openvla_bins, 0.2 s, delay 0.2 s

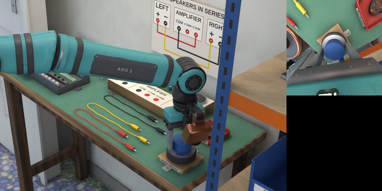R 114 139 1382, -2 87 50, 93 -16 32, 69. Camera 875, 2 -87 -50

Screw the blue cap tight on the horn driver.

128 128 128 130 56 87 159
